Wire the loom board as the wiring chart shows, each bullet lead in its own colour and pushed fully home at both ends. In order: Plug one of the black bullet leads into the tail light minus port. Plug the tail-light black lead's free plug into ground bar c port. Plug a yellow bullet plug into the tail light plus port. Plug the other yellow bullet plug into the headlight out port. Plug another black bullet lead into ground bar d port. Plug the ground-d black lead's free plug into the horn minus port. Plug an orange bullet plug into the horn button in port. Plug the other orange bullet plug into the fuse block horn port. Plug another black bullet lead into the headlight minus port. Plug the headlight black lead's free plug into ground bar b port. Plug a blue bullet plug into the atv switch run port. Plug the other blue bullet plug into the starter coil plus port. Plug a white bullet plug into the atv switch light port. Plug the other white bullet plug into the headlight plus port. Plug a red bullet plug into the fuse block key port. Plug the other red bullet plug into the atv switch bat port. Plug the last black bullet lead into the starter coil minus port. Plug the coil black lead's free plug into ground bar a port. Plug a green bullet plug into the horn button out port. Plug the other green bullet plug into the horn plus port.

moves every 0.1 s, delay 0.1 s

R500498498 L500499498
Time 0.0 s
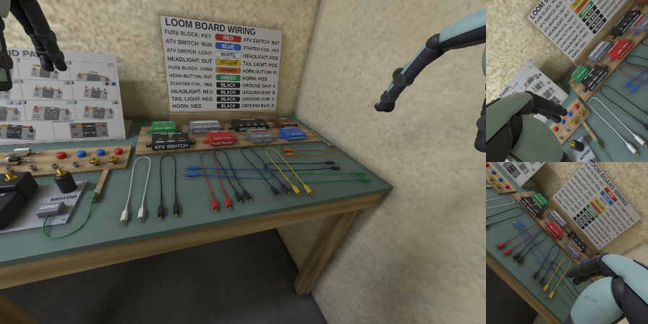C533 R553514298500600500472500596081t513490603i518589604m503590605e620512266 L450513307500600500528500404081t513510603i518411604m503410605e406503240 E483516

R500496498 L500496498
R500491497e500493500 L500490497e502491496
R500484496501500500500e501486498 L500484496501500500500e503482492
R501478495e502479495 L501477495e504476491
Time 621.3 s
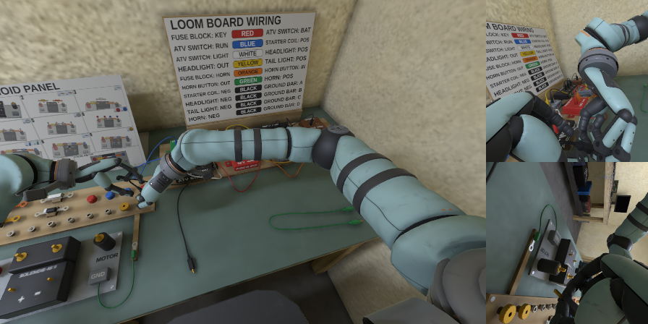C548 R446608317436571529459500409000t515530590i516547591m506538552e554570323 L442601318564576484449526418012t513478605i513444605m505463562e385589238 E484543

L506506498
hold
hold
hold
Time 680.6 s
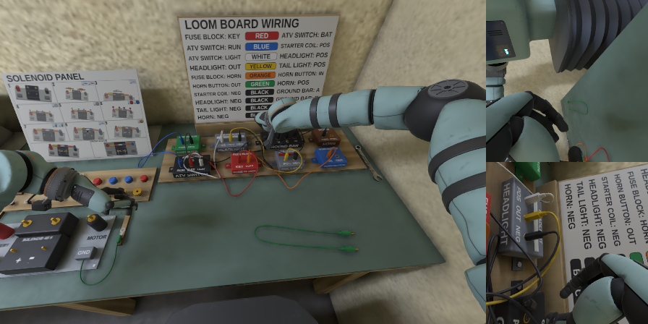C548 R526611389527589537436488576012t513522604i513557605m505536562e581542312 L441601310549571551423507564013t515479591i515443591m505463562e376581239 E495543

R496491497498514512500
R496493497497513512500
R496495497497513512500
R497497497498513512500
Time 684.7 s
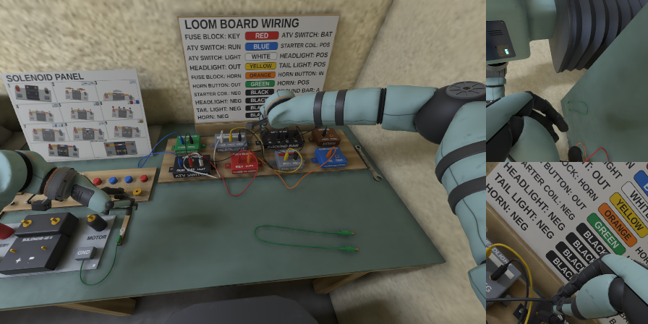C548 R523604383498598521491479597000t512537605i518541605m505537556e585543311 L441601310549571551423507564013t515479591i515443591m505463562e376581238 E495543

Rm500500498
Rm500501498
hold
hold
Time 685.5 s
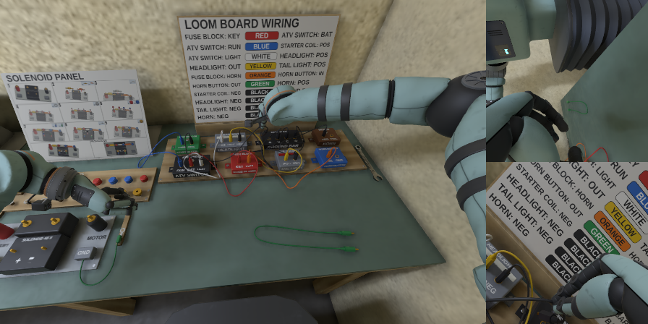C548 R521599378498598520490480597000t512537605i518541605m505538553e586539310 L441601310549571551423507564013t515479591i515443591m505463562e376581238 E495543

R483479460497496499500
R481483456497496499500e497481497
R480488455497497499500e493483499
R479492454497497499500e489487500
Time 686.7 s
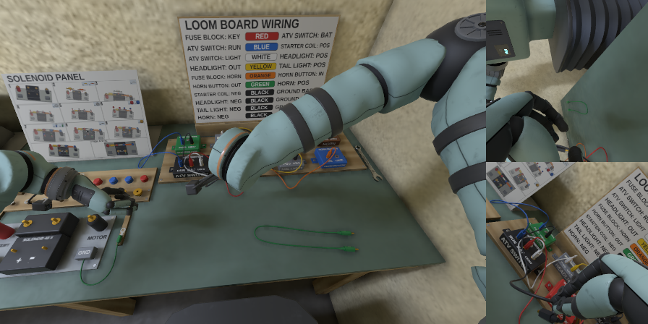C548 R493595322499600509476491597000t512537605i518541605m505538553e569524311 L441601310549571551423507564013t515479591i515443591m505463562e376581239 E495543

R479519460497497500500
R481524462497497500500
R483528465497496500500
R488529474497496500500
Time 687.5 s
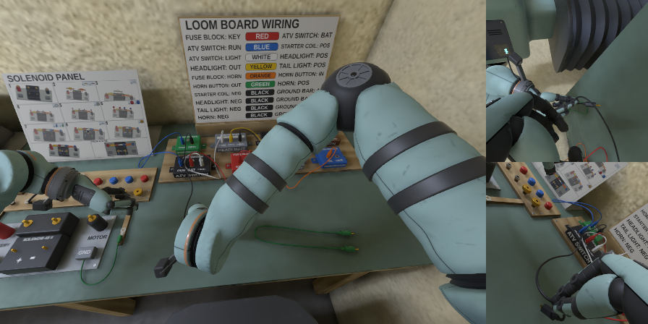C548 R481617298500600500466500594000t512537605i518541605m505538553e544536312 L442601310549571551423507564013t515479591i515443591m505463562e376581239 E495543

R499518506500504500500
R495522516500506500500
R491525525500507500500
R490523528500507500500
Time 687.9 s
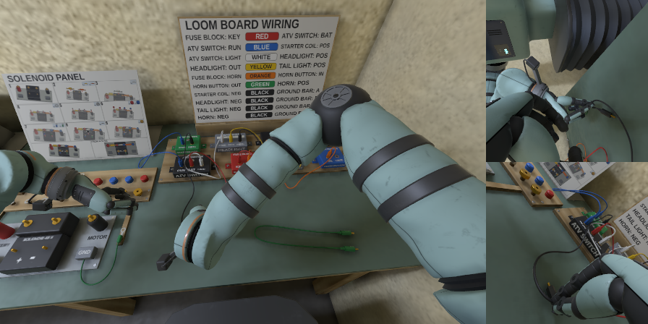C548 R479626303500600500472501596000t512537605i518541605m505538553e542544312 L441601310549571551423507564013t515479591i515443591m505463562e376581239 E495543

R491517528501506501500
R493510523501505501500
R495504517500504501500
R497500509
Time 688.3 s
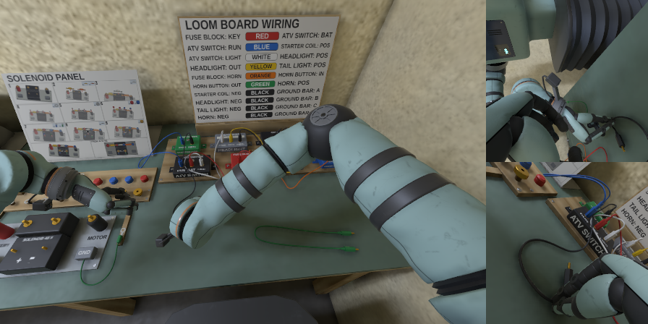C548 R475634314500600500481500598000t512537605i518541605m505538553e541552311 L442601310549571551423507564013t515479591i515443591m505463562e376581239 E495543

R500499503501501500500
hold
hold
hold
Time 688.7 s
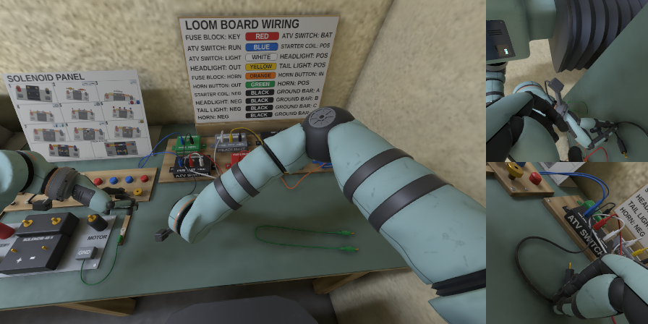C548 R474634316500600500482500598000t512537605i518541605m505538553e541553312 L441601310549571551423507564013t515479591i515443591m505463562e376581239 E495543

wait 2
Rt502511496i498489495m500500501
Rt501501499i497498498m500499504
Rt501489500i496509501m500498507
Rt501485499i496515500m500500505
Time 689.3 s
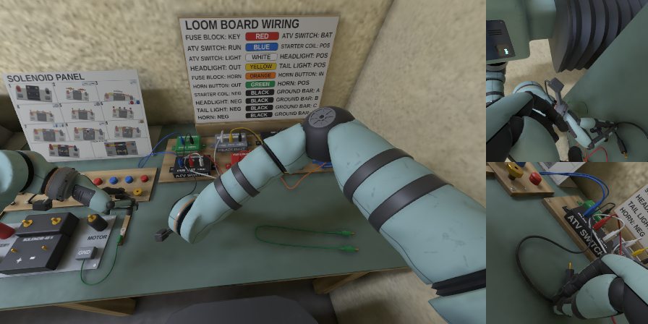C548 R474634316500600500482500598000t512537605i518541605m505537554e541553312 L442601310549571551423507564013t515479591i515443591m505463562e376581239 E495543

Rt503484499i497517500m500500505
Ri497512499m500501504
Rt500496500i498505500m500500502
Ri499500500m500500502
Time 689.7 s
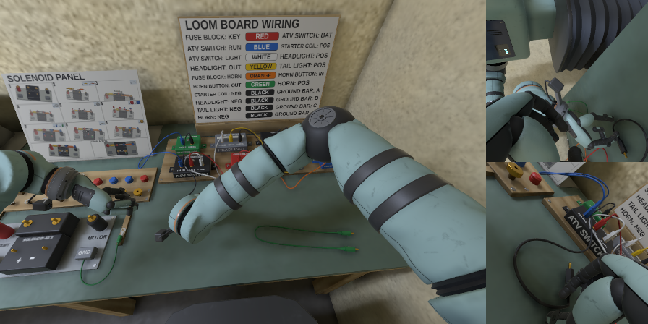C548 R474634316500600500482500598012t513522604i513557605m505536560e541553311 L442601310549571551423507564013t515479591i515443591m505463562e376581239 E495543

hold
Rt500501500
hold
hold
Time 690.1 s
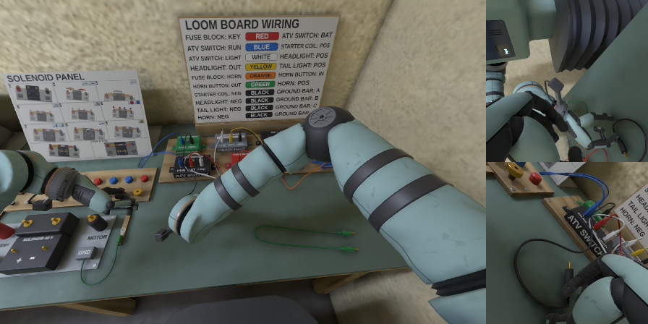C548 R474634316500600500482500598013t513521604i512557605m505536562e541553311 L442601310549571551423507564013t515479591i515443591m505463562e376581239 E495543

hold
hold
hold
hold
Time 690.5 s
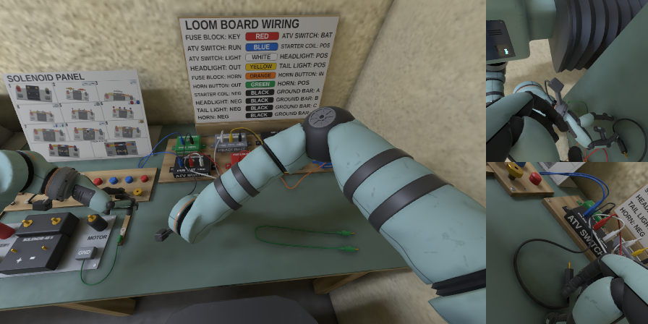C548 R474634316500600500482500598013t513522604i512557605m505536562e541553311 L442601310549571551423507564013t515479591i515443591m505463562e376581239 E495543

R501493499
R502484499
R504474498e505479502
R508464498e509470502
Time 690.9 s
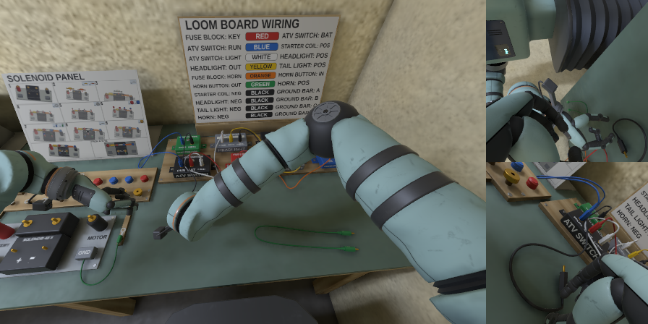C548 R474630316500600500482500598013t513522604i512557605m505536562e541550312 L442601310549571551423507564013t515479591i515443591m505463562e376581239 E495543

R513458498500498500500
R519457497500494500500
R525460497500490500500
R530463497500487500500
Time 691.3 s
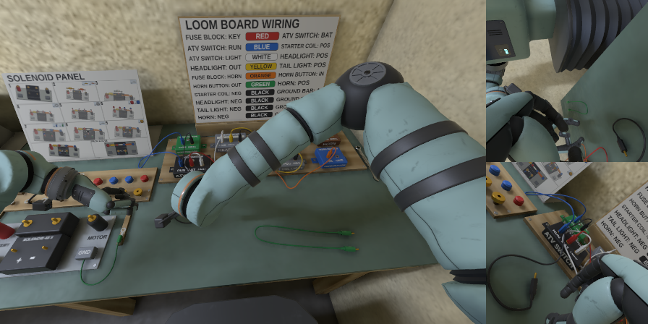C548 R481612315499600501476499597013t513522604i512557605m505536562e549536313 L442601310549571551423507564013t515479591i515443591m505463562e376581239 E495543

R534467497499485500500
R536473498500484499500
R537480499500483499500
R537487500500484499500
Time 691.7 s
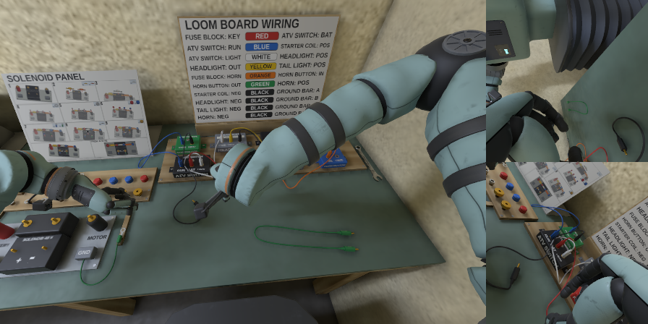C548 R495599315500600501455499589013t513522604i513557605m505536562e570528312 L441601310549571551423507564013t515479591i515443591m505463562e376581239 E495543

R528492500500488500500
R514496500500494500500
hold
hold
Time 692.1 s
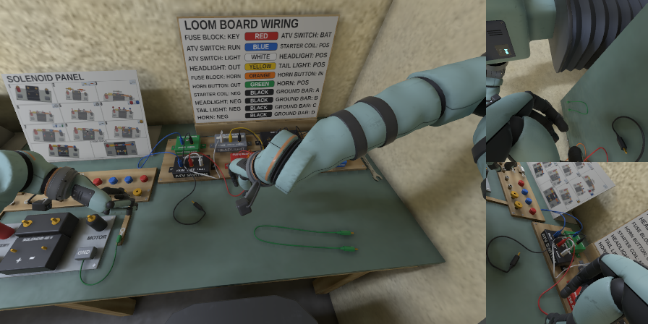C548 R504597315499600501442499581013t513522604i512557605m505536562e587528308 L441601310549571551423507564013t515479591i515443591m505463562e375581239 E495543

hold
hold
hold
hold
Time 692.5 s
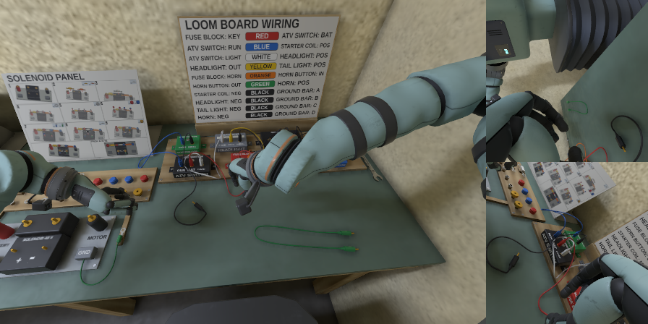C548 R504597315500600500442499582013t513522604i512557605m505536562e588528308 L441601310549571551423507564013t515479591i515443591m505463562e376581239 E495543

hold
hold
hold
hold
hold
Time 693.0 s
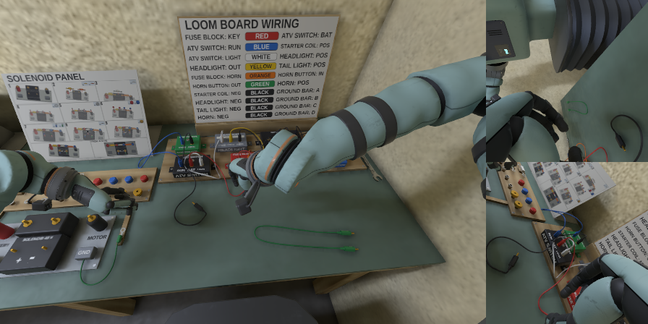C548 R504597315500600500442499582013t513522604i512557605m505536562e587528308 L441601310549571551423507564013t515479591i515443591m505463562e376581239 E495543

hold
hold
hold
hold
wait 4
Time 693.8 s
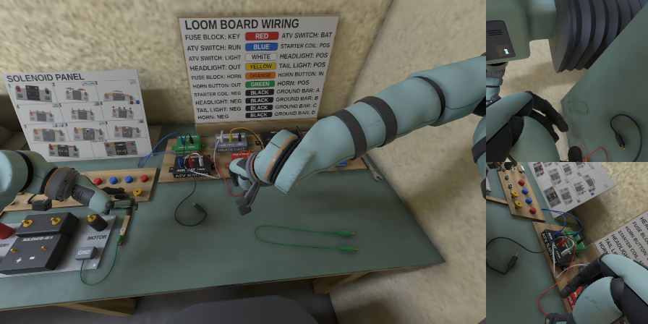C548 R504597315500600500442499582013t513522604i512557605m505536562e587528308 L441601310549571551423507564013t515479591i515443591m505463562e376581239 E495543

hold
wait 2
R510493517 L501496500496494498500t500498500i500501500
R520488535 L502494502492487496500t499496499i500503499
R525489542 L503494505491485495500t500499500i500501500
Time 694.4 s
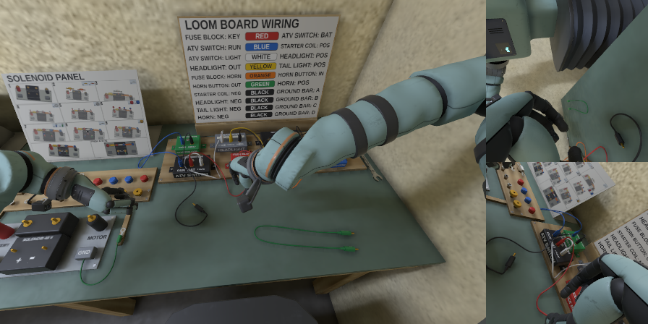C548 R506596318500600500442500582013t513522604i513557605m505536562e590527307 L441601311548571551421509560012t515478591i515443591m505463562e376580238 E495543

R525492543500500500500 L504494508491485494500t500495498i501505498m500500499
R524494543 L503494512491485494500t500501500i500499500m500500501
R522494540 L502494514491485495500i500499501m500500501
R514496524 L502494515491485495500m500500501
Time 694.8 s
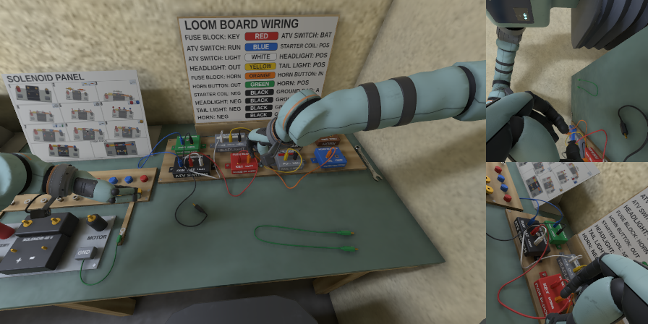C548 R515593338500600500442500582013t513522604i513557605m505536562e599528302 L442599315542575551411523539007t515475589i515447590m505463562e375580238 E495543

R506498508 L503494517491485495500
L503495518491485495500
L503495518492485494500
L504495519492485494500
